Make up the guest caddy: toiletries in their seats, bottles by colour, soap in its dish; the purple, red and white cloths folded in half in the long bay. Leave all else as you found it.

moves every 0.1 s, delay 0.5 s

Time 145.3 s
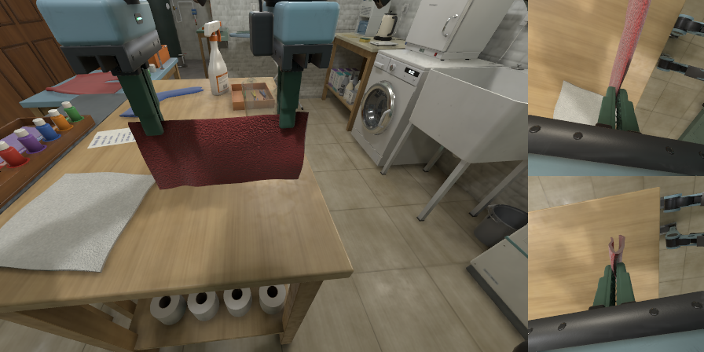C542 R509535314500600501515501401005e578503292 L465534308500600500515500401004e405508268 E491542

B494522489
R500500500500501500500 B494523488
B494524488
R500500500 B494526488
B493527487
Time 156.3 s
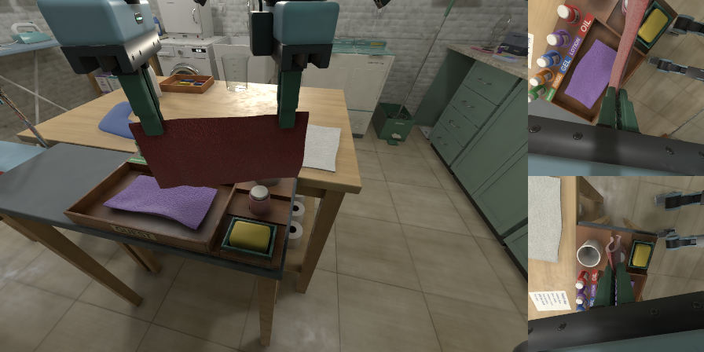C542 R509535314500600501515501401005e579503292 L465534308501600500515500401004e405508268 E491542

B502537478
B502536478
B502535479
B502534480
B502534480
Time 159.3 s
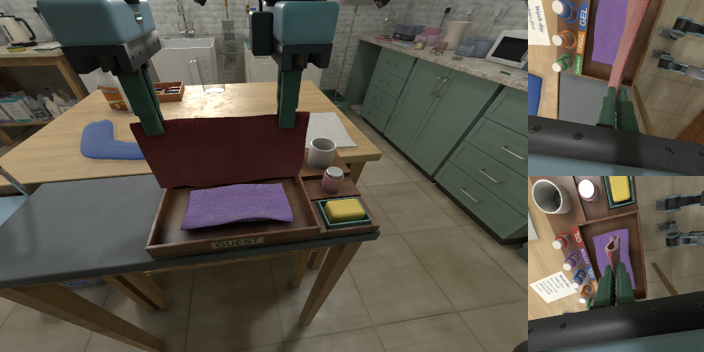C542 R509535314500600501515501401005e578503292 L465534308501600500515500401004e405508268 E491542

hold
hold
hold
hold
hold
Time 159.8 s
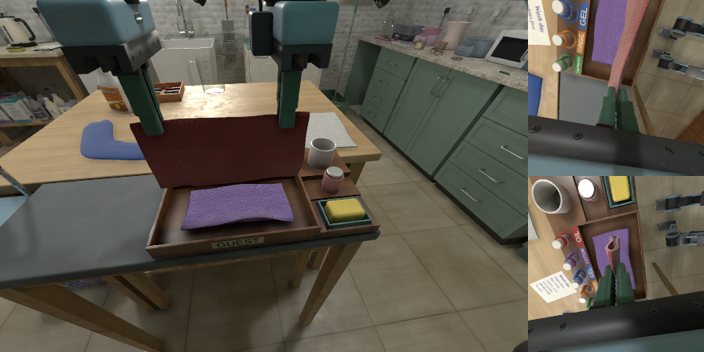C542 R509535314500600501515501401005e578503292 L465534308501600500515500401004e405508268 E491542

hold
hold
hold
hold
hold
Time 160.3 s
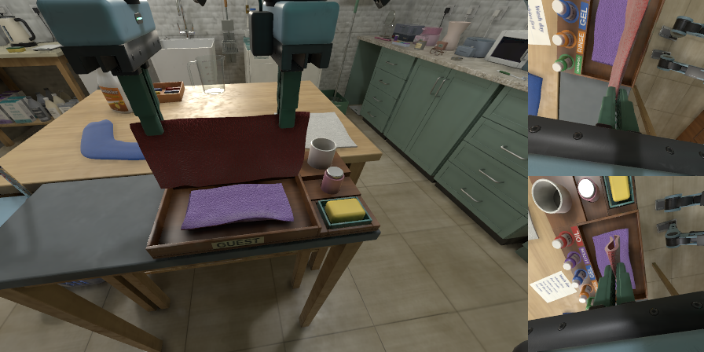C542 R509535314500600501515501401005e578503292 L465534308501600500515500401004e405508268 E491542

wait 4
R500501502 L500501503
R500502506 L500502506
R499504510501501500500 L499504510501501500500
R499505513 L499505513
R498506515 L499506515501501501500
R499507517501501501500 L499507517502501501500
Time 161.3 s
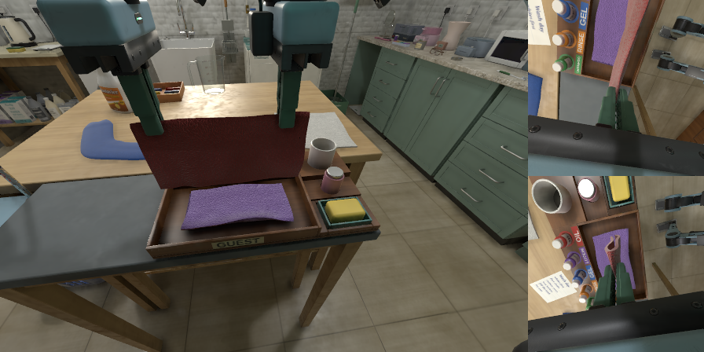C542 R509535314500600501515501401005e578503292 L465534308501600500515500401004e405508268 E491542

R499507517502501501500 L499507518
R499507517 L499507518502501500500
R498507516502501500500 L499507517
R498508516 L498509516502501501500
R499511514502500501500 L498512514502501501500
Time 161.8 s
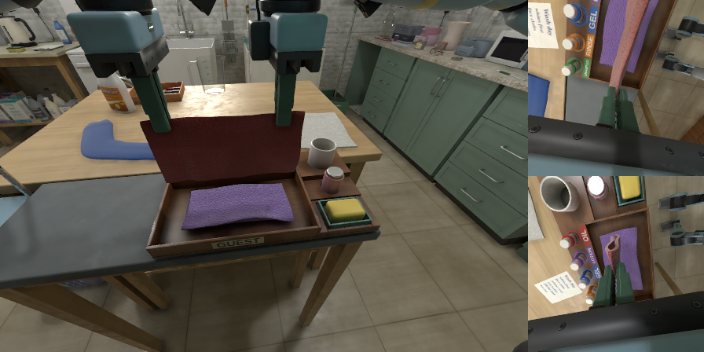C542 R508537321500600501514501401005e577505293 L464537314500600501515501401004e407509270 E491542

R499514512503500501500 L499514512503501500500e500503502
R499515510 L499515510503501500500
R499516508503501500500 L499516508503501501500
R499517506504501501500 L499517506504500501500
R499518504504500501500 L499518504504500500500
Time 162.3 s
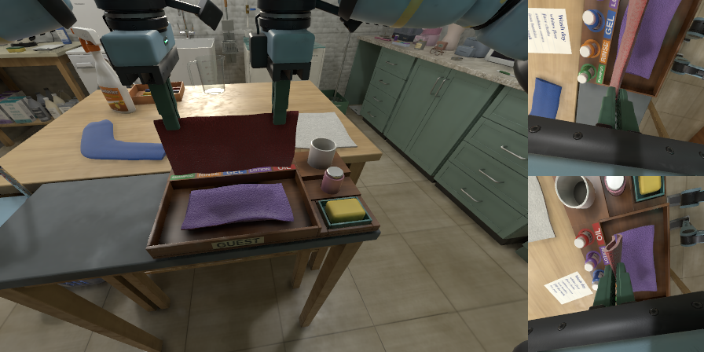C542 R508542330500600504513504401005e574508295 L464541324499600504514504401004e410512272 E491542

R500517499504500501500 L500517498504500500500
R501516494505500501500 L501516494505500501500
R502514490505500501500e512500498 L501514490505500501500
R502512488505500501500 L501512488505501500500
R502510487505500501500 L502511487505501500500
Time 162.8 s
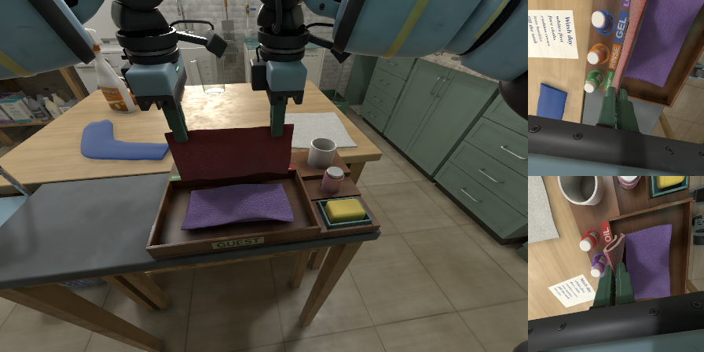C542 R507551334498600510513510401005e576512297 L463550328498600510513510401004e409515273 E491542

R502510486505500500500 L502510487505500501500
R502510486505500500500 L502510486504500501500
R502510486505500501500 L502510486504500501500e492499495
R502510486504500501500 L502510486505500501500
R502510487504500500500 L502510486505500501500
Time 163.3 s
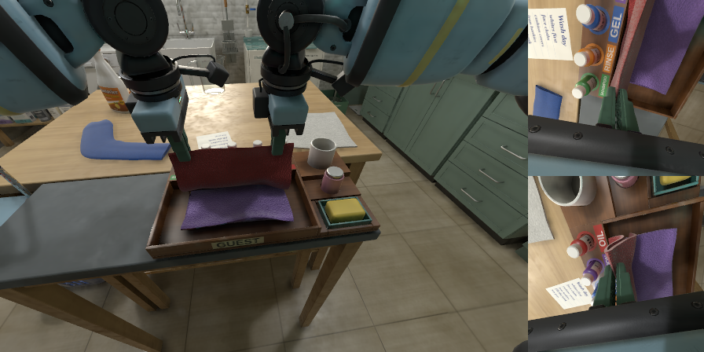C542 R508558330497598518513519403005e581514297 L464558324498598518513518403004e403519272 E491542

R502511487505500500500 L501511486504500500500
R502511487505500501500 L501511487505500500500
R502511487505500501500 L502511487505500501500
R503511487505500501500 L502511487505500501500
R503511487504500500500 L501511488504500501500
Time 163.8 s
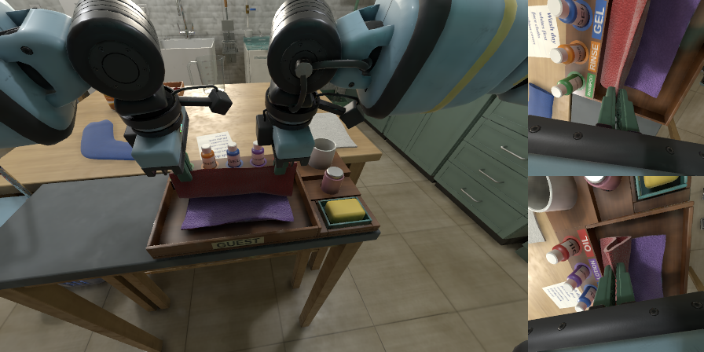C542 R509564322496596527513527405005e586514296 L465563316496596527513527405004e398520269 E491542

R502512487504500500500 L501512487504500501500
R502513488504500500500 L501512487504500501500
R502512488504500500500 L502512488504500500500
R502511489503500500500 L502512489503500500500
R502511490503500501500e498501500 L501511490503500501500
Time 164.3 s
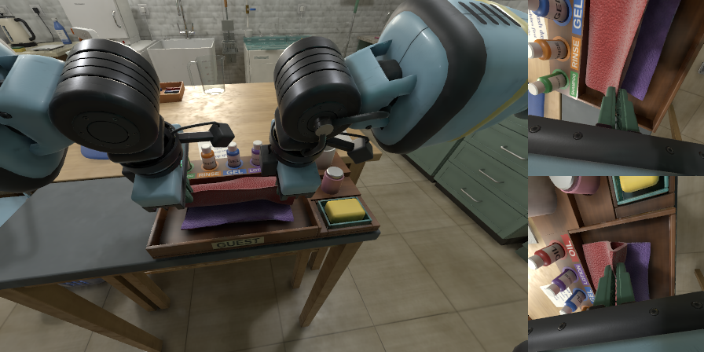C542 R510570315495593535512536407005e589515295 L466569309495593535512536407004e395522268 E491542

R501508493e500500500 L500508493
R501505495502500500500e498499500 L500505495
R501503497 L500503497501500500500e500497499
hold
hold
